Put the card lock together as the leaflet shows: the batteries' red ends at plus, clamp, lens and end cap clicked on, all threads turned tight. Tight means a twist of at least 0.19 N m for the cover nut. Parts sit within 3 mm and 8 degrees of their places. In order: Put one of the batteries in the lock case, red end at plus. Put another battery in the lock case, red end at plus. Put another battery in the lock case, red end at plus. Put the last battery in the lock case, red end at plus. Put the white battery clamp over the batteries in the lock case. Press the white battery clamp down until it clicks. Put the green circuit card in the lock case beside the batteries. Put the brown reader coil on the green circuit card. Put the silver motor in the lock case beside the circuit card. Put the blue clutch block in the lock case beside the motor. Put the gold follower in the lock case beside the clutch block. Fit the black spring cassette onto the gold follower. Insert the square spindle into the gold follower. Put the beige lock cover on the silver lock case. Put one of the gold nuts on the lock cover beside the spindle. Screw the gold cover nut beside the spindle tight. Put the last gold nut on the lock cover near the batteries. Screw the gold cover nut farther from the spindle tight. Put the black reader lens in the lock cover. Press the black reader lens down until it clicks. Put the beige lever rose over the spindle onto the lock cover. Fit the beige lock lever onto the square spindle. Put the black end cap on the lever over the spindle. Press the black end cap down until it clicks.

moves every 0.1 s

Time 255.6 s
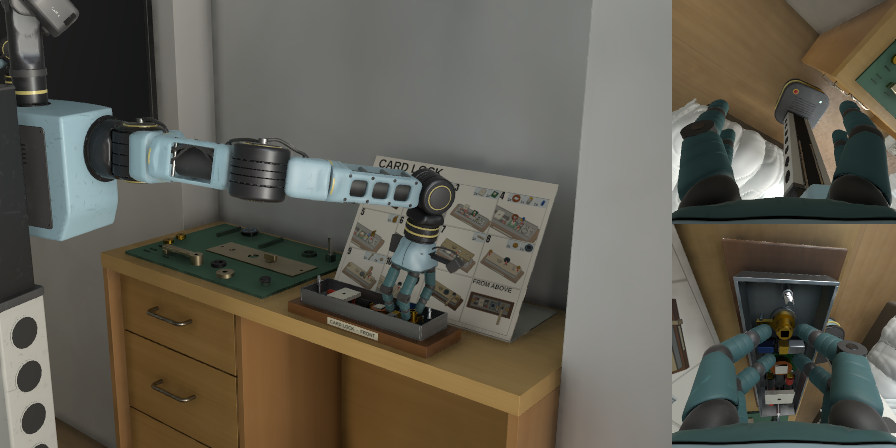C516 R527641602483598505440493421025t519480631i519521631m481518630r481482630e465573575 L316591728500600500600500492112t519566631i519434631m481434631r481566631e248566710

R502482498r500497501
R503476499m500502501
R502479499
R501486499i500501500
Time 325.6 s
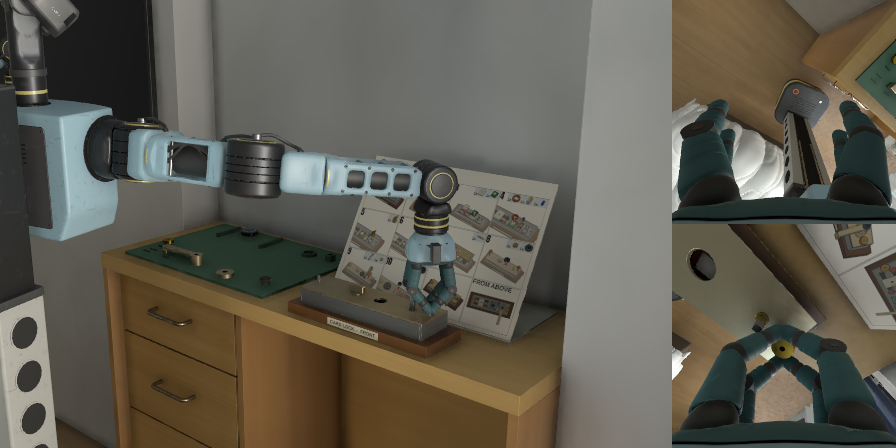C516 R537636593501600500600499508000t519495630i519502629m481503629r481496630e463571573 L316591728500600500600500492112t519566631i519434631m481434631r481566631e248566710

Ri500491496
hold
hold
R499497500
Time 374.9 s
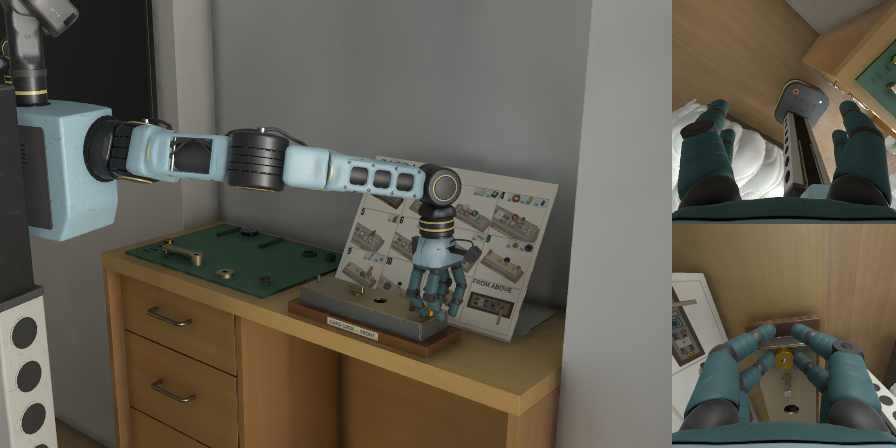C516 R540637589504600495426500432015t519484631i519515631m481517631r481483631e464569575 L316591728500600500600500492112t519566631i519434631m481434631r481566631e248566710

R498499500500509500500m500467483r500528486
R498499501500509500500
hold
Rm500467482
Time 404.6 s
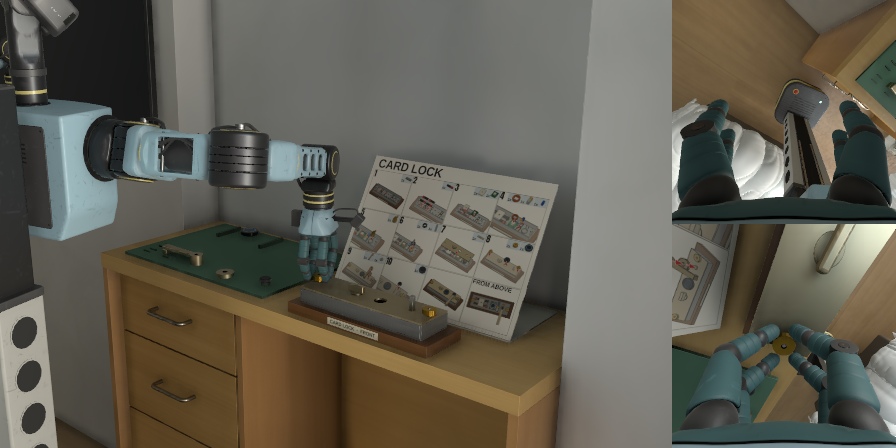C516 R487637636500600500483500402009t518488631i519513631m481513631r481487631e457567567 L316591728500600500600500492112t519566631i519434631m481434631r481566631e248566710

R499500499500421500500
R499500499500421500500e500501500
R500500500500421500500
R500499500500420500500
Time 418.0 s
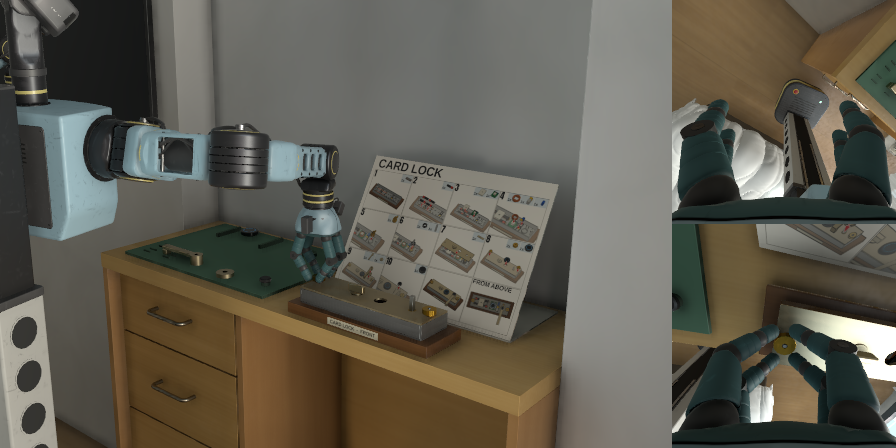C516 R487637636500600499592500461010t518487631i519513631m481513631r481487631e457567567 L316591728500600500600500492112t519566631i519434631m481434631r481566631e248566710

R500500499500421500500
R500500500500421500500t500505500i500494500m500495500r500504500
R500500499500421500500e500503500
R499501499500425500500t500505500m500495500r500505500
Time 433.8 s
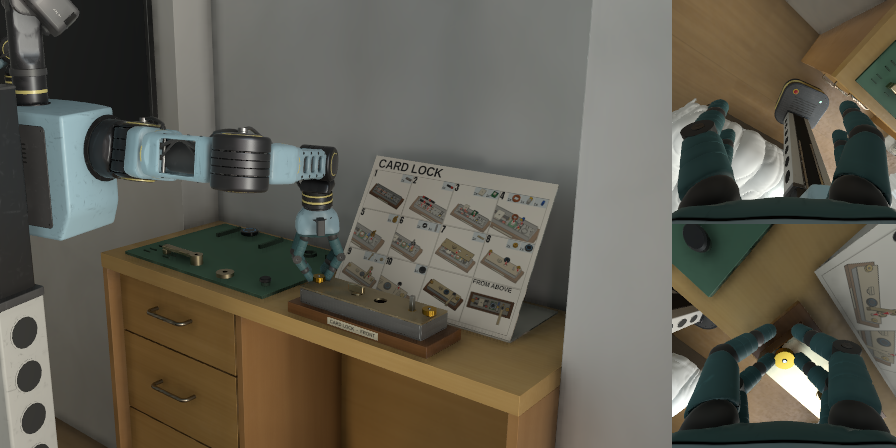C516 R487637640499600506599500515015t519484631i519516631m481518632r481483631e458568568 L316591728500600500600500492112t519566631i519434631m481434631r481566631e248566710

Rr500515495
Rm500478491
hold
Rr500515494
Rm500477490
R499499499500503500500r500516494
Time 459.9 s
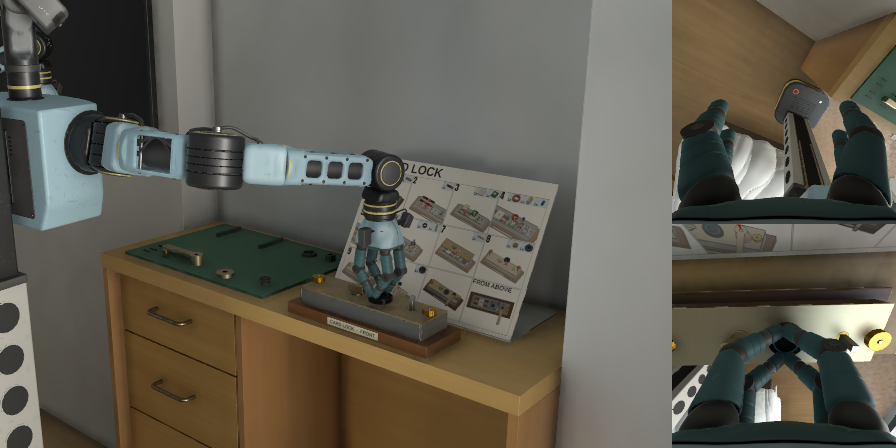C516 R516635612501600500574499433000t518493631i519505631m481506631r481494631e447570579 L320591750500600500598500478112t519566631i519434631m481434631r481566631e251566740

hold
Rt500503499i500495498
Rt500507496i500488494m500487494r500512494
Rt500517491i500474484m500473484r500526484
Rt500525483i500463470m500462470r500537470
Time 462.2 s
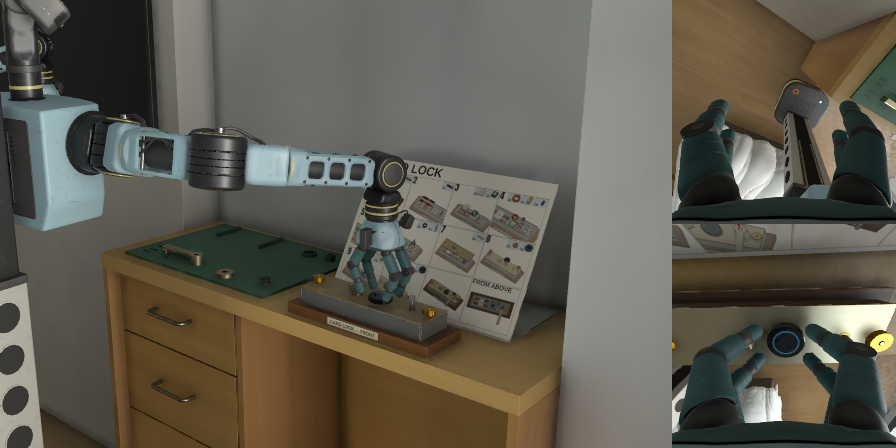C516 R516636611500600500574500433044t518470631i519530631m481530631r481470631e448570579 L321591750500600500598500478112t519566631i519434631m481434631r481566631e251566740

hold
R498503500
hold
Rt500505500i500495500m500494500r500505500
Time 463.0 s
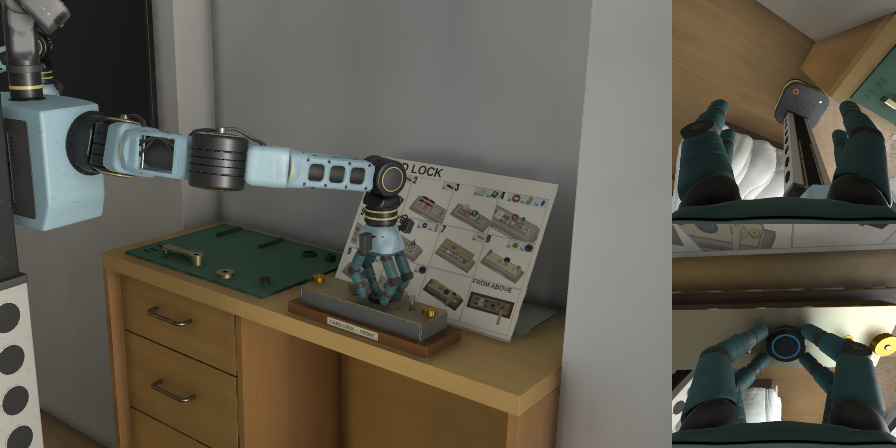C516 R516638611500600500574500433033t518476631i519525631m481526631r481476631e448570579 L321591749500600500598500478112t519566631i519434631m481434631r481566631e251566740

Rt500501499i500498499m500497499r500502499
Rt500502499i500494499m500492499r500504499
Ri500493499
Rt500503500i500493499m500492499r500504499
R498499500
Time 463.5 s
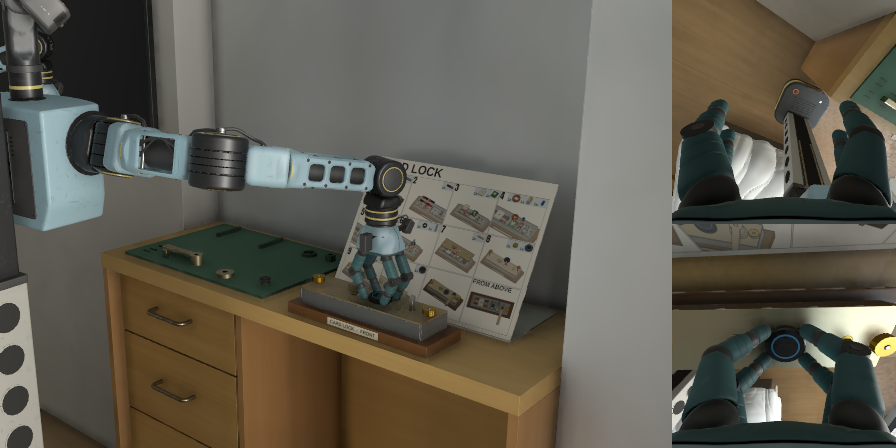C516 R516638611500600500574500433028t518480631i519524631m481524631r481478631e448570579 L321591749500600500598500478112t519566631i519434631m481434631r481566631e251566740

R498498500r500505499
R498496500t500502499
R499495500
R499494500r500504499
R498494500
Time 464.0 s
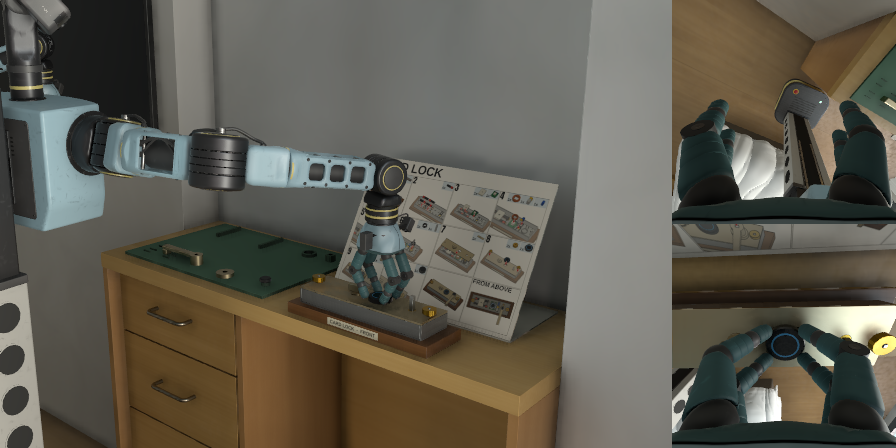C516 R516637611500600500574500433025t519481630i519522631m481522631r481480631e448570579 L321591749500600500598500478112t519566631i519434631m481434631r481566631e251566740

hold
Rt500502500i500496499m500495499r500503499
R499499500
hold
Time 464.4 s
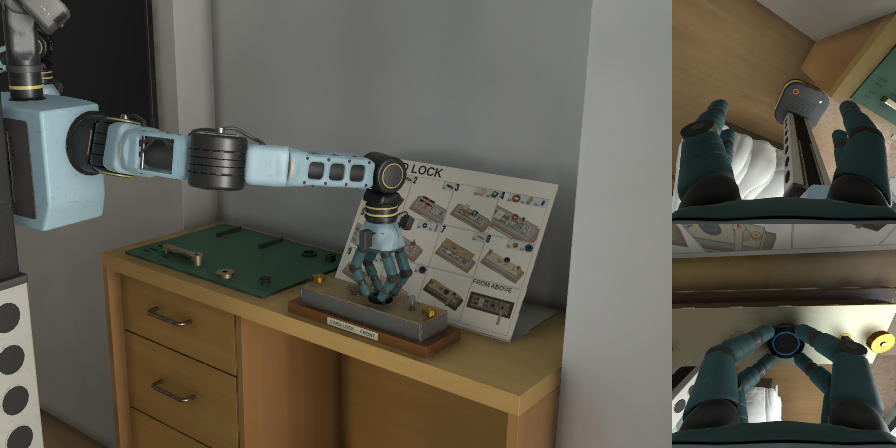C516 R516636611500600500574500433021t519483630i519519630m481519631r481483630e447570579 L321591749500600500598500478112t519566631i519434631m481434631r481566631e251566740

hold
Rt500498501i500500501m500500501r500498502
Rt500488501i500512501m500511501r500487502
Ri500513501m500513500r500488501
Ri500511500m500514499
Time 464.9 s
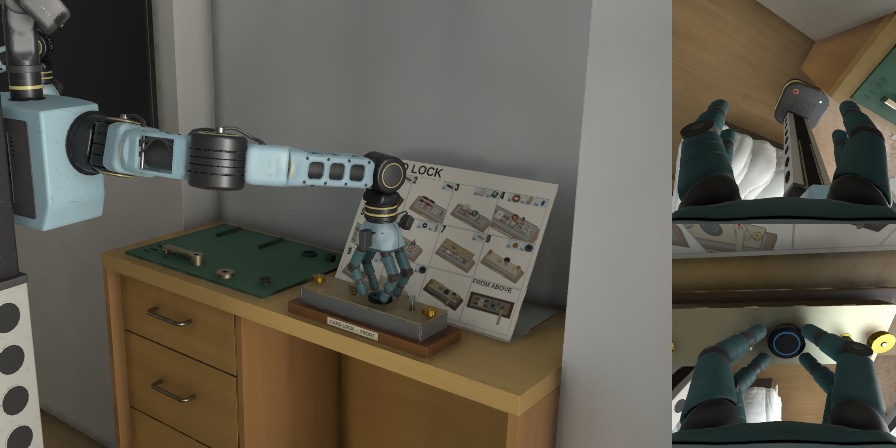C516 R516636612500600500575500433039t519473631i519528631m481528631r481474631e448570579 L321591750500600500598500478112t519566631i519434631m481434631r481566631e251566740

Ri500504500m500506500
Rm500500501r500498500
Ri500499500m500497500
R499497499
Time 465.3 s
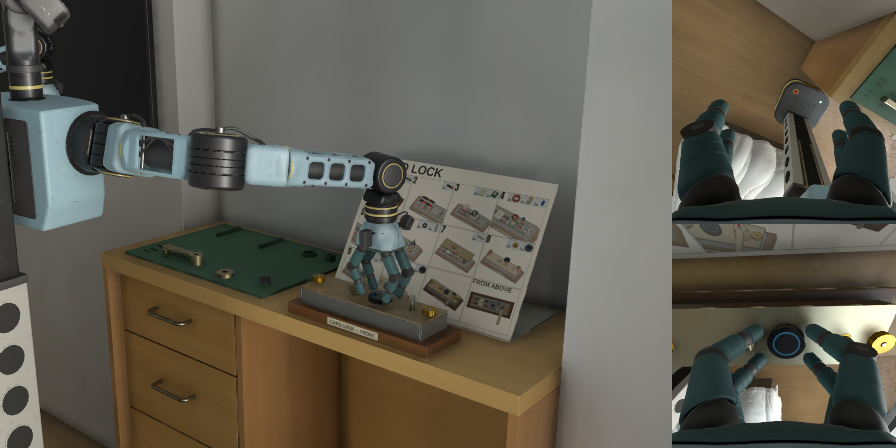C516 R516636612500600500574500433043t519471631i519530631m481530631r481471631e448570579 L321591750500600500598500478112t519566631i519434631m481434631r481566631e251566740

R499493499i500499500
R499487499
R499481500
R493482505500496500500
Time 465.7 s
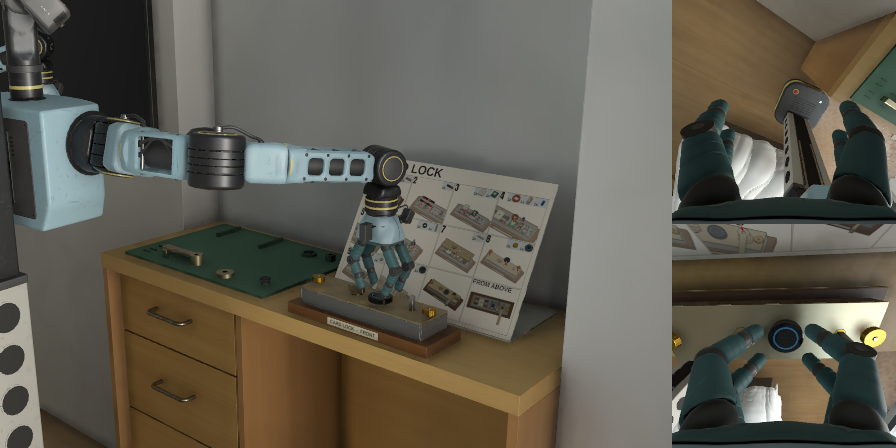C516 R516632612500600500575500433043t519471631i519529631m481529631r481471631e447569578 L321591750500600500598500478112t519566631i519434631m481434631r481566631e251566740

R482487514500490500500e492501492
R468494526500483500500t500503499i500496499m500497499r500504499
R455498537500476500500t500510498i500485497m500485497r500515497
R446500544500471500500t500504499i500495499m500495499r500505499
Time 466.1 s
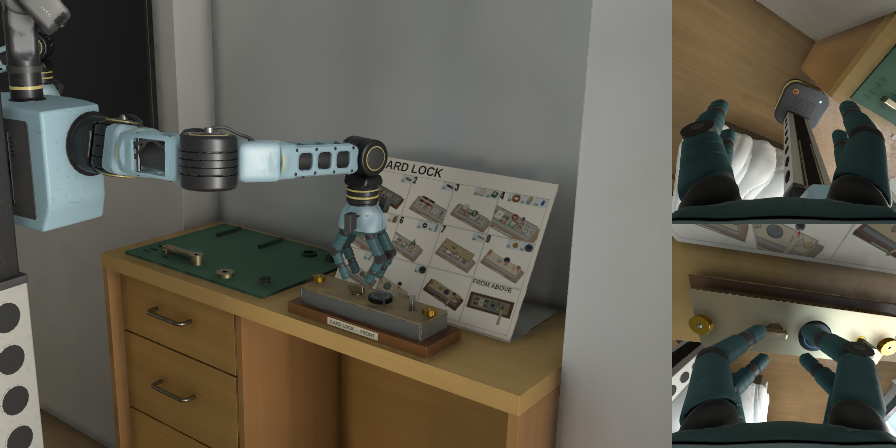C516 R506630620501600500586499449031t519476630i519523630m481523630r481478630e444569576 L321591749500600500598500478112t519566631i519434631m481434631r481566631e251566740

R442501548500468501500t500511498i500483496m500483496r500517496
R440502549500467501500t500497502i500505502m500505502r500495502
R439502549501466501500r500494502e500502500
R439502550501466501500t500494501i500509502
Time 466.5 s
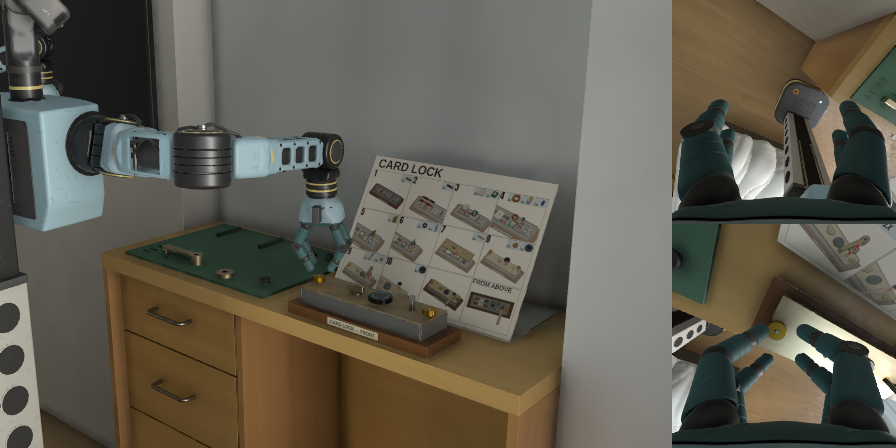C516 R487631636501600500599499484031t519476631i519523631m481522631r481478631e442568574 L321591750500600500598500478112t519566631i519434631m481434631r481566631e251566740

R439502550501466501500
R440503550500467502500t500499500
R440504550500467501500r500499500
R440505550500466501500
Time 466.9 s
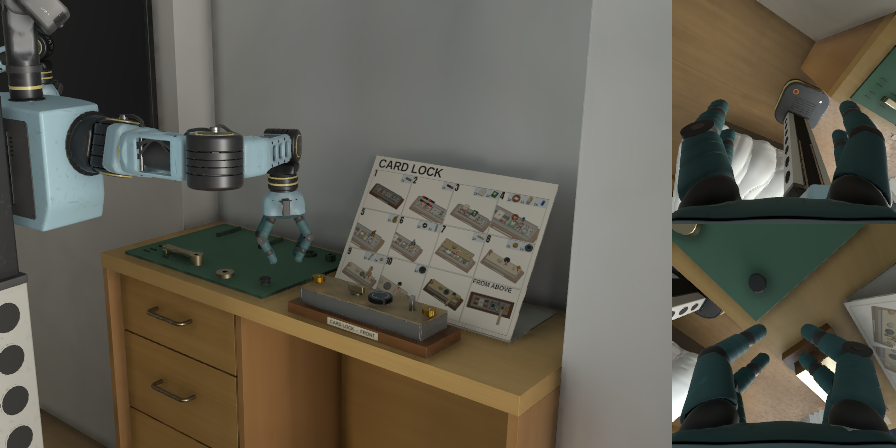C516 R468632652501600499598499521035t519474631i519525631m481525631r481475631e447569578 L321591750500600500598500478112t519566631i519434631m481434631r481566631e251566740

R440505551501466501500
R441506551501466501500
R442507552501467501500
R445509547500469501500
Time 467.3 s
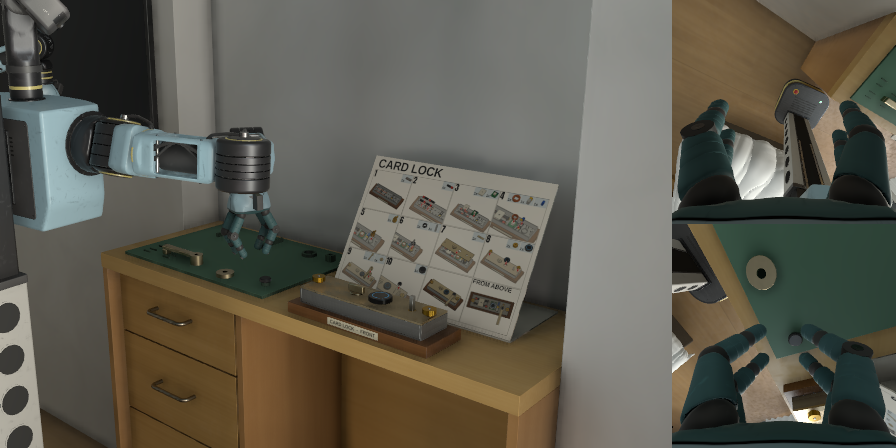C516 R449634669501600500583499556035t519474631i519525631m481525631r481475631e457574591 L321591750500600500598500478112t519566631i519434631m481434631r481566631e251566740

R450510541501473501500e523516555
R460510529501479501500e515511544
R472510518501486501500
R483509508501492501500
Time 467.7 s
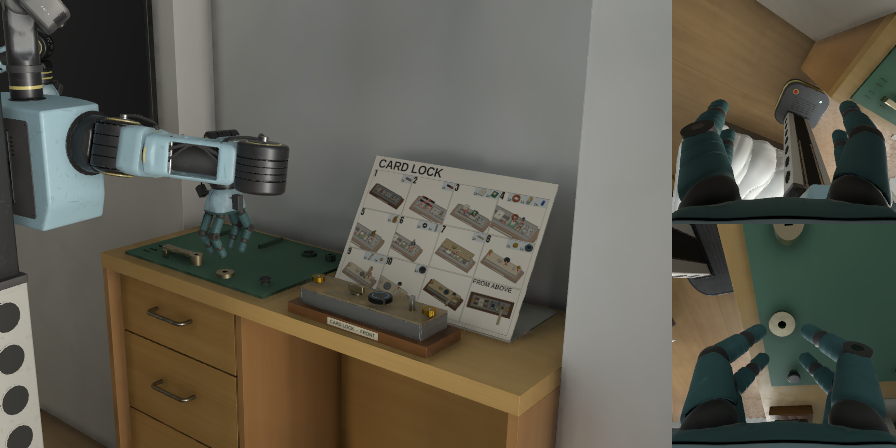C516 R436637679500600500568500573035t519474631i519525631m481525631r481475631e463578606 L321591750500600500598500478112t519566631i519434631m481434631r481566631e251566740

R492507503
R497506500
hold
hold
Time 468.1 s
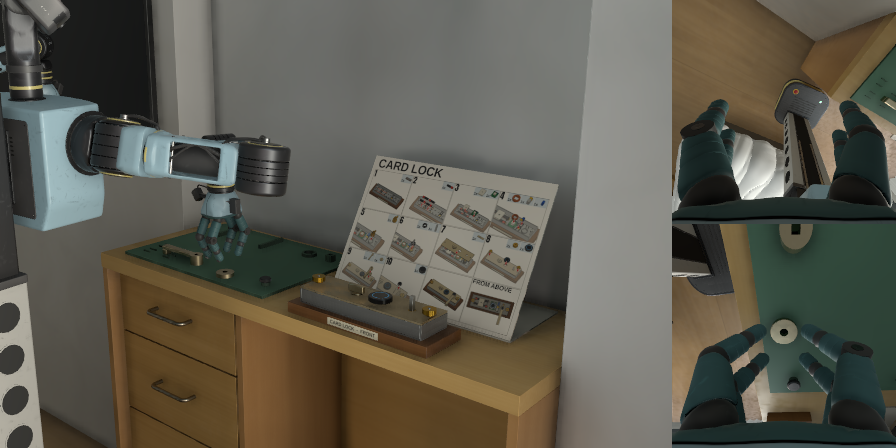C516 R435639679500600500567500574035t519474631i519525631m481525631r481475631e463579608 L321591750500600500598500478112t519566631i519434631m481434631r481566631e251566740

R500501500
hold
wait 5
R500500498
hold
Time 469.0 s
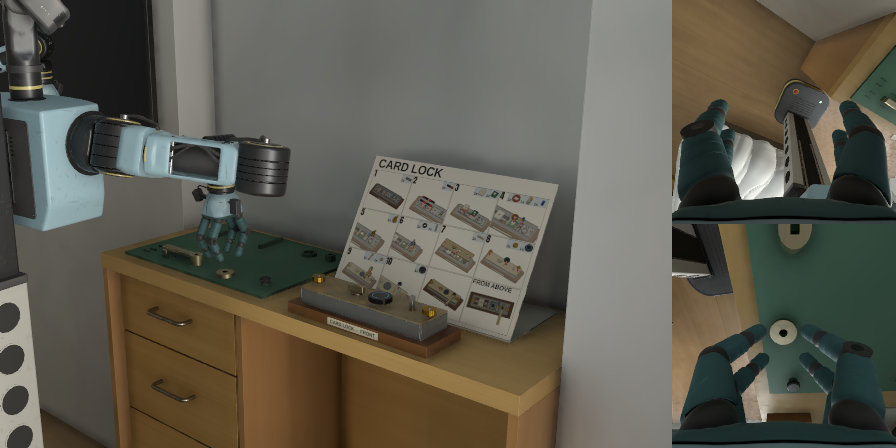C516 R435640679500600500567500574035t519474631i519525631m481525631r481475631e463579608 L321591750500600500598500478112t519566631i519434631m481434631r481566631e251566740

hold
hold
hold
R500508498
R501517498
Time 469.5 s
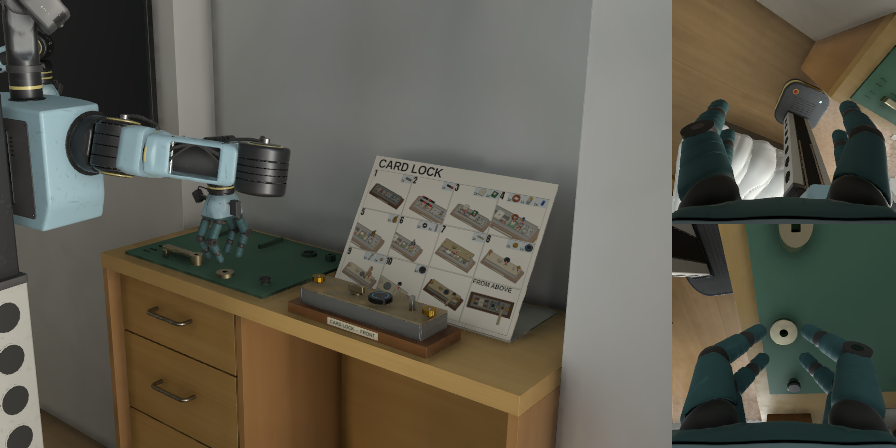C516 R435641679500600500567500574035t519474631i519525631m481525631r481475631e463579608 L321591750500600500598500478112t519566631i519434631m481434631r481566631e251566740

R501522497
R501521498
R500517498
R500513499
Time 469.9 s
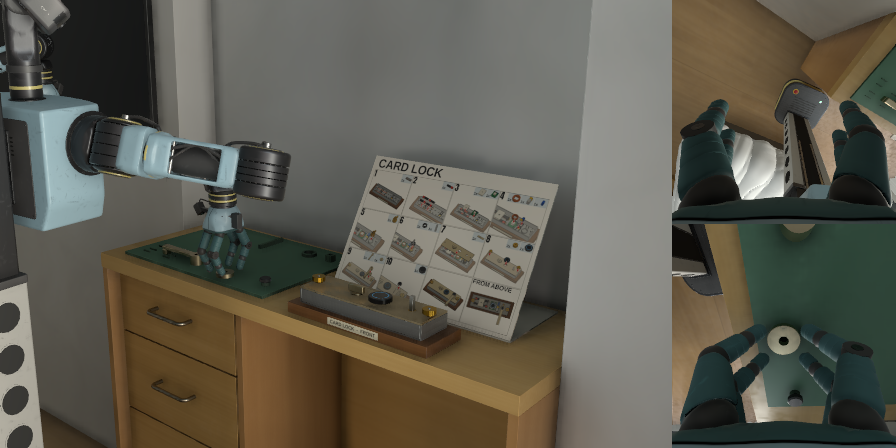C516 R436648678500600500567500574035t519474631i519525631m481525631r481475631e463581608 L321591750500600500598500478112t519566631i519434631m481434631r481566631e251566740

R499509499
R499506499
hold
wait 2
R500500499t500511500i500489500m500489500r500511500
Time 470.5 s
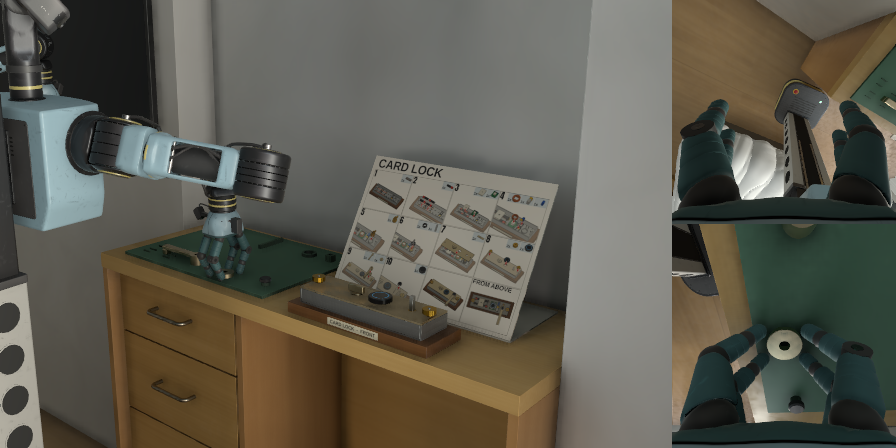C516 R436650678500600500567500574035t519474631i519525631m481525631r481475631e463582608 L321591750500600500598500478112t519566631i519434631m481434631r481566631e251566740

Rt500504499i500496499m500495499r500505499
Rt500504499i500495499m500494499r500506499
R500501500499500500500t500504499i500495499m500494499r500506499
Rm500495499r500505499
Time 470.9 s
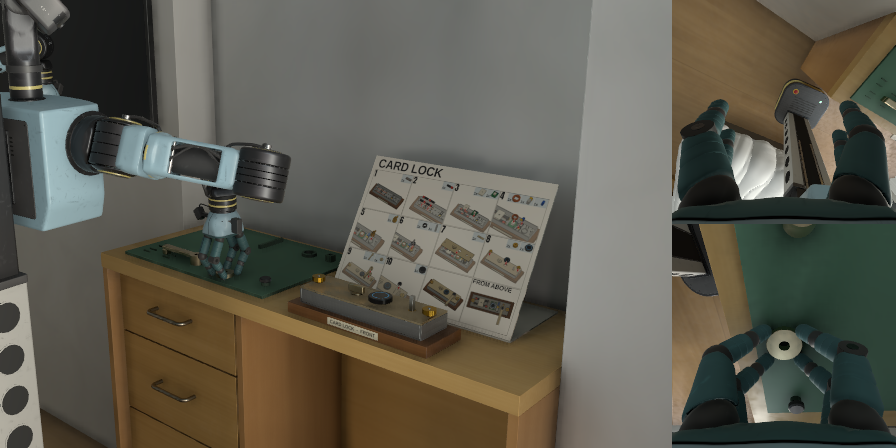C516 R436650678500600500567500574023t519480631i519519630m481519631r481481631e463582608 L321591750500600500598500478112t519566631i519434631m481434631r481566631e251566740

hold
hold
hold
R500497499
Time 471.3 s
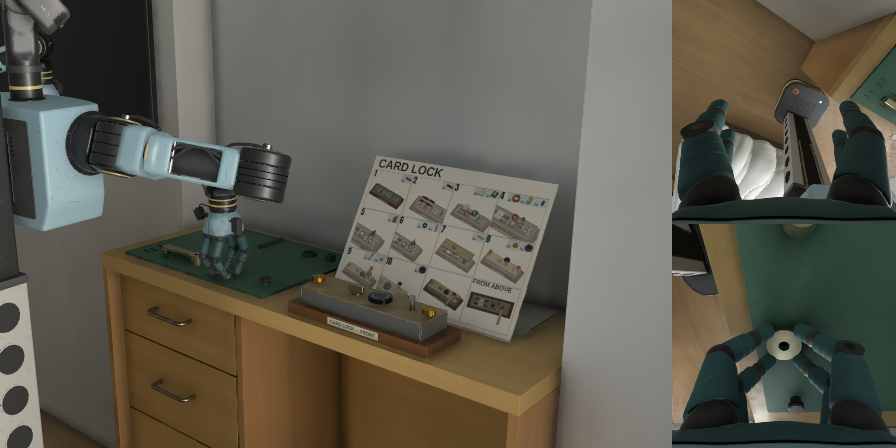C516 R436650678500600499567501575019t519482631i519518630m481517631r481483630e463582608 L321591750500600500598500478112t519566631i519434631m481434631r481566631e251566740

R500495499
R500491499
R499488499
R499485499
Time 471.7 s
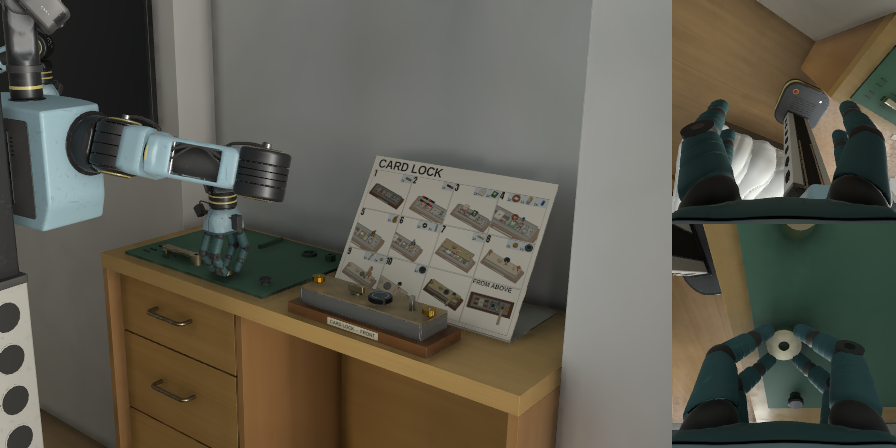C516 R436648678500600499567501574019t519482631i519517630m481517631r481483630e463581608 L321591750500600500598500478112t519566631i519434631m481434631r481566631e251566740

R499485499
R500487499
R500491499
hold
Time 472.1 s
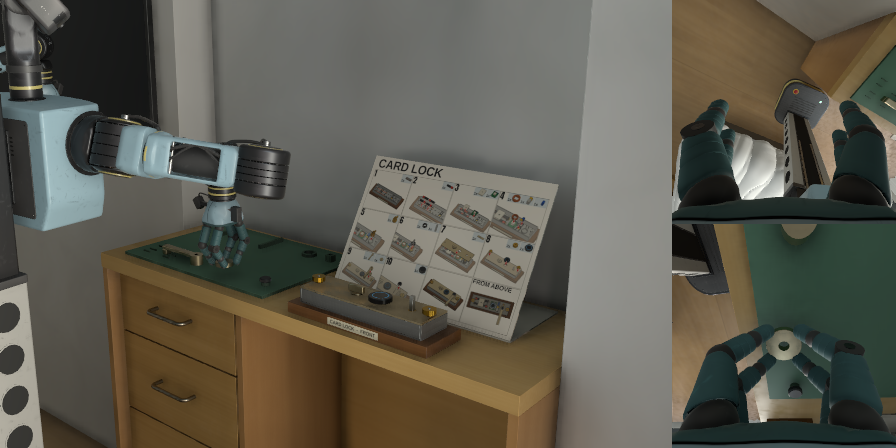C516 R436643678500600499567501574019t519482631i519517630m481517631r481483630e463580607 L321591750500600500598500478112t519566631i519434631m481434631r481566631e251566740

hold
hold
hold
R510491493500504500500
R521484484501509500500
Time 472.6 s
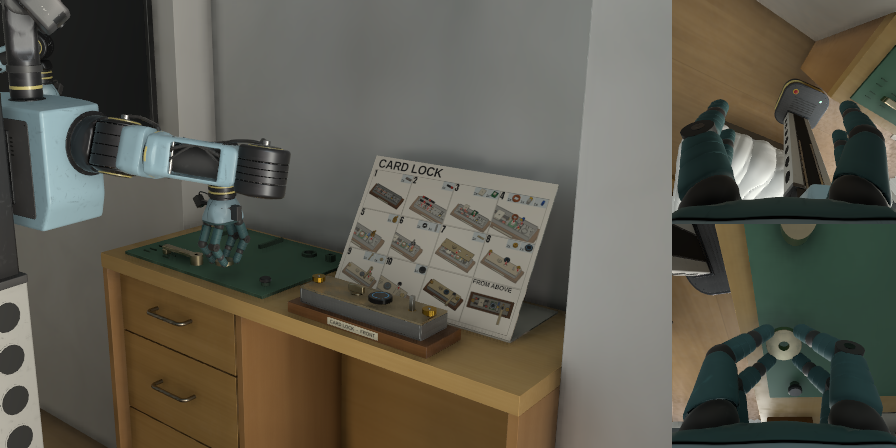C516 R436642678500600499567501574019t519482631i519517630m481517631r481483630e463580607 L321591750500600500598500478112t519566631i519434631m481434631r481566631e251566740

R536479469501517500500
R546480455500523500500
R551483446500527499500
R552486441500529499500
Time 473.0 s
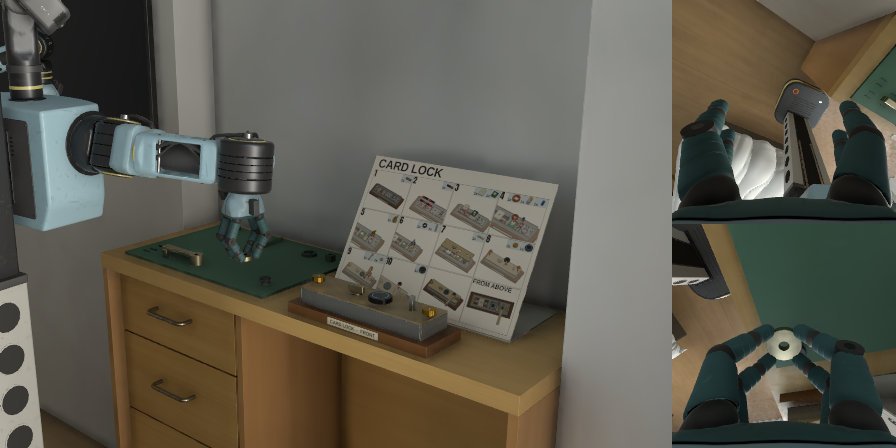C516 R450636666499600500582500557019t519482631i519517630m481517631r481483630e456573590 L321591750500600500598500478112t519566631i519434631m481434631r481566631e251566740

R553488440500529499500e460484449
R554490439500529500500e461487458
R555491440500529500500e465492466
R555492440499530500500
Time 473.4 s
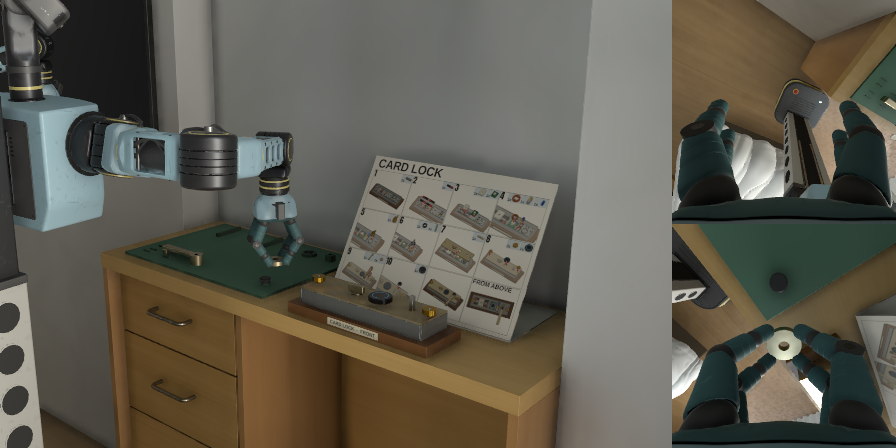C516 R468633647500600501596500528019t519482631i519517630m481517631r481483630e443568575 L321591750500600500598500478112t519566631i519434631m481434631r481566631e251566740

R556493440499530500500
R556493441499530499500
R556494441499530499500
R556494441499530499500e496501497
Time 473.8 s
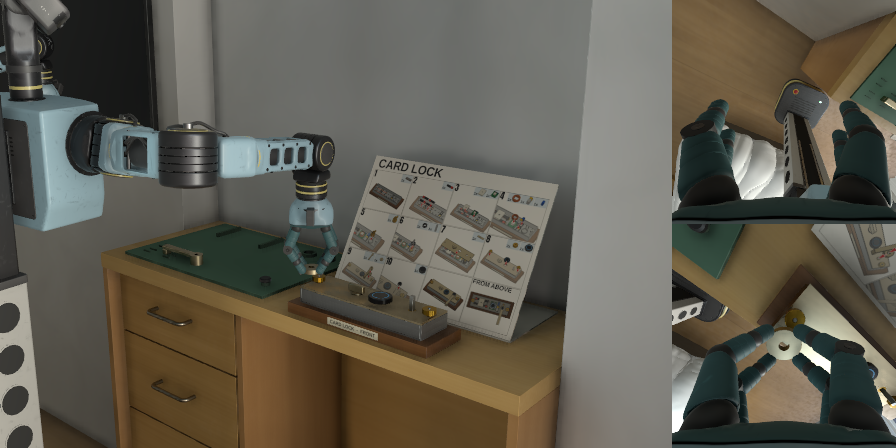C516 R486630628499600501600501494019t519482631i519517630m481517631r481483630e437566570 L321591750500600500598500478112t519566631i519434631m481434631r481566631e251566740

R556495441499530499500e502504501
R556495441500529499500
R557496442500529499500
R555496443499529499500
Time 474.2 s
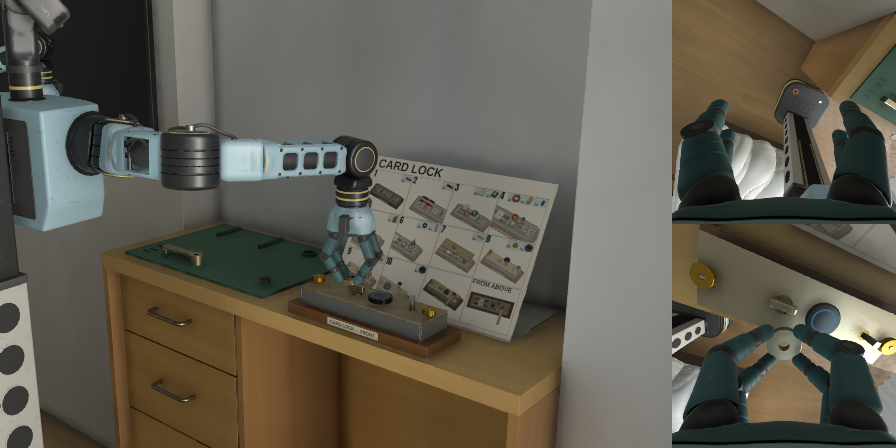C516 R505629609499600502592501462019t519482631i519517630m481517631r481483630e439567571 L321591750500600500598500478112t519566631i519434631m481434631r481566631e251566740

R550497448499527499500
R542497456499523498500
R530498468499516498500
R520499479498511499500
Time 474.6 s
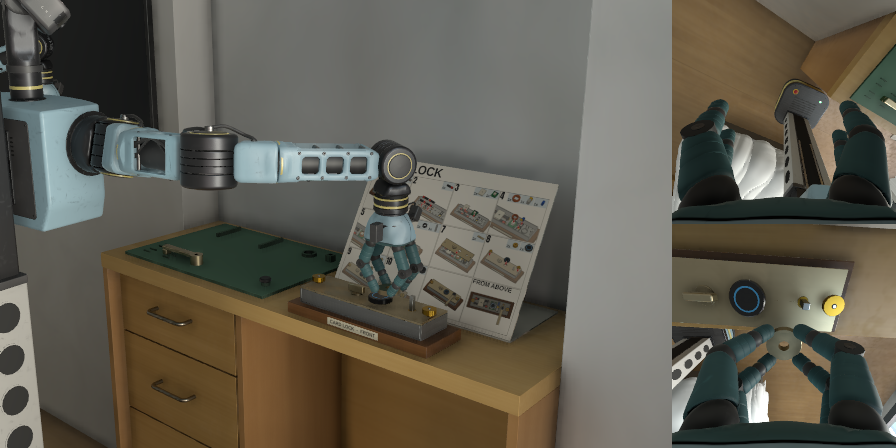C516 R520628594500600502578501438019t519482631i519517630m481517631r481483630e445569576 L321591749500600500598500478112t519566631i519434631m481434631r481566631e251566740

R510501489
R505503496
R501504499
R500503500
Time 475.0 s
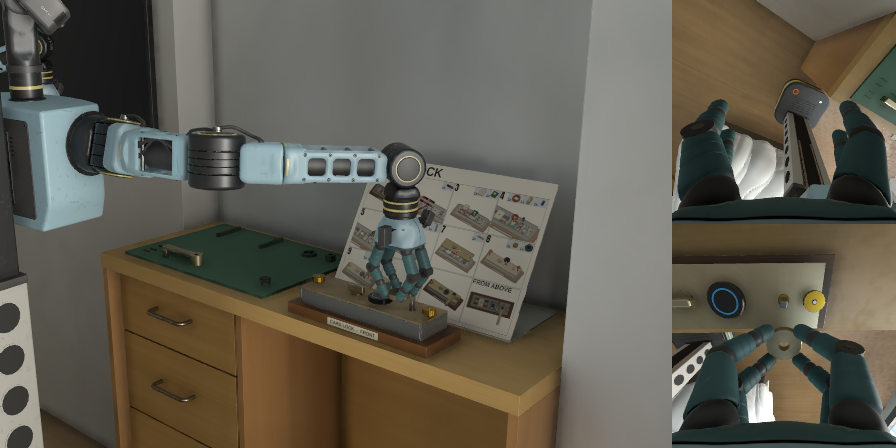C516 R523629591500600501575500434019t519482631i519517630m481517631r481483630e447569579 L321591750500600500598500478112t519566631i519434631m481434631r481566631e251566740

R499502500500500499500
hold
hold
hold
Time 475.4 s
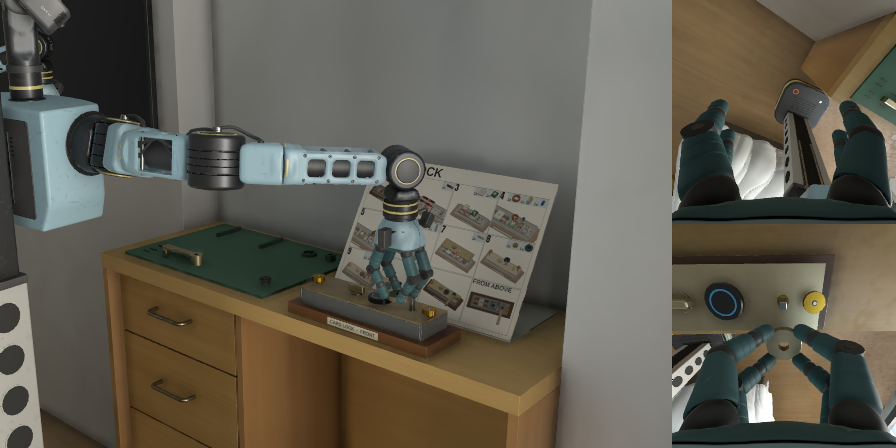C516 R523630591501600501575500434019t519482631i519517630m481517631r481483630e447569578 L321591750500600500598500478112t519566631i519434631m481434631r481566631e251566740

hold
hold
R498499500
R498499501
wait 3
R502499504
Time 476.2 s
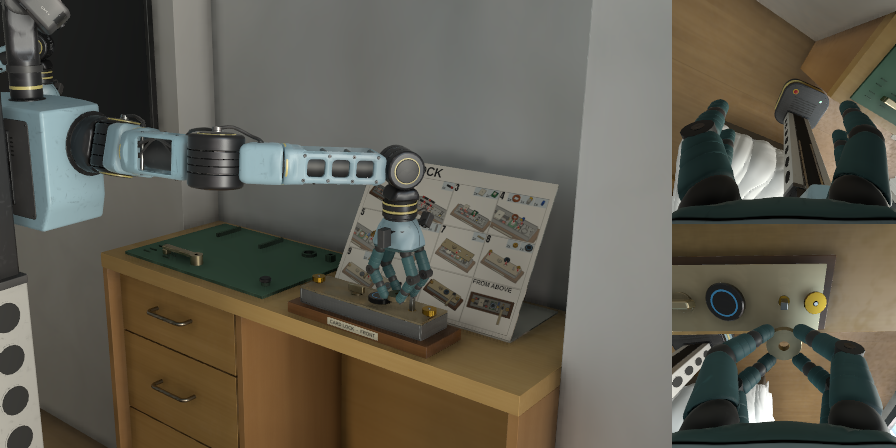C516 R523630591501600501575500434019t519482631i519517630m481517631r481483630e447569578 L321591750500600500598500478112t519566631i519434631m481434631r481566631e251566740

R507499509
R512499515501501500500
R515499518
R514499518
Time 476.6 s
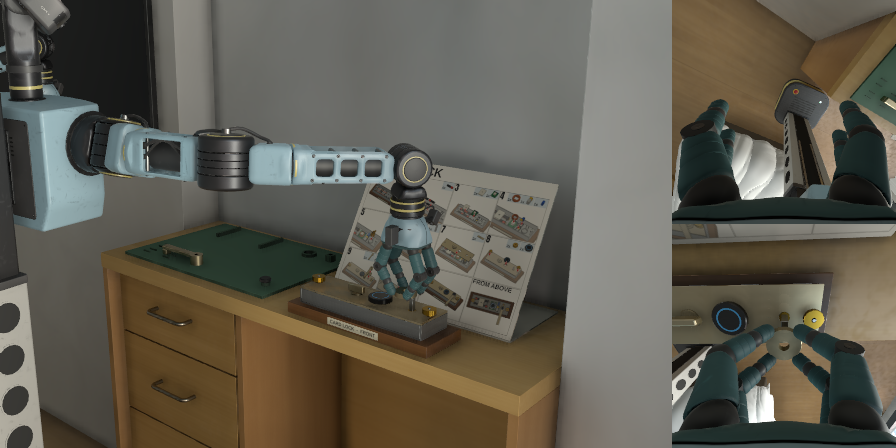C516 R527630596501600502575501434019t519482631i519517630m481517631r481483630e450570582 L321591750500600500598500478112t519566631i519434631m481434631r481566631e251566740

R511500515
R506500510500500499500
R503501504
R500502501
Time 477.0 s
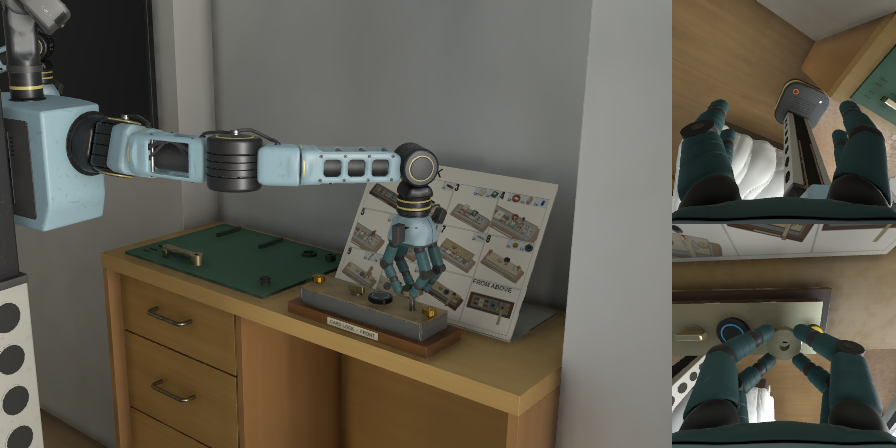C516 R530630599501600502575500433019t519482631i519517630m481517631r481483630e453572586 L321591749500600500598500478112t519566631i519434631m481434631r481566631e251566740

R499502500
R499502500
R499502500
hold
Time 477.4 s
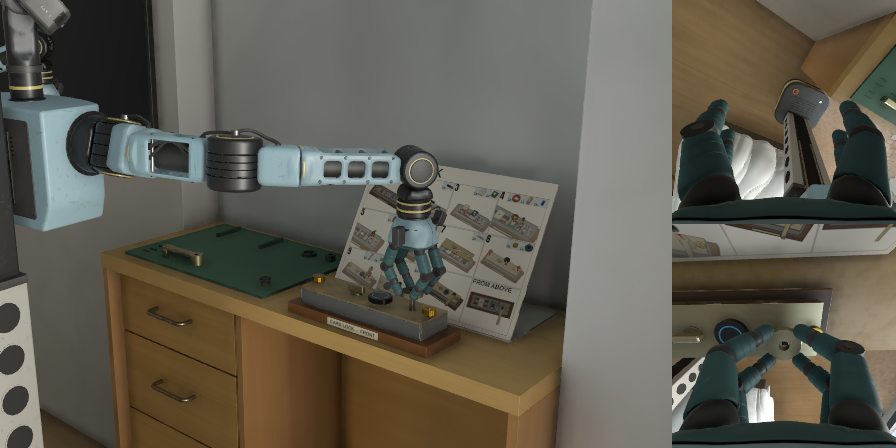C516 R530631599501600502575500434019t519482631i519517630m481517631r481483630e453572586 L321591750500600500598500478112t519566631i519434631m481434631r481566631e251566740

R499501500
R498500501
Rt500502499i500497499m500498500r500502500
R498500500
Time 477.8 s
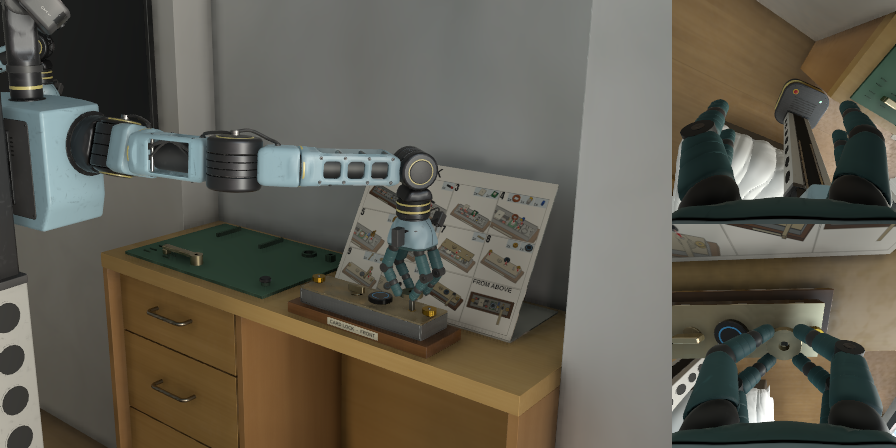C516 R529632600501600502575500434019t519483631i519517630m481517631r481483631e453572586 L321591749500600500598500478112t519566631i519434631m481434631r481566631e251566740

R498500499
R499500498
Rr500502499
R500499499
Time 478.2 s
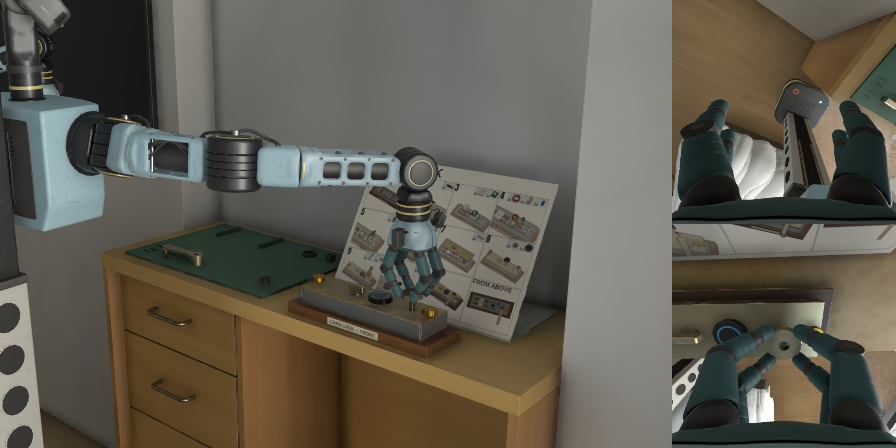C516 R529632599501600502575500433019t519483630i519517630m481517631r481483631e453572586 L321591749500600500598500478112t519566631i519434631m481434631r481566631e251566740

R500499500
R500500501
hold
R498501501
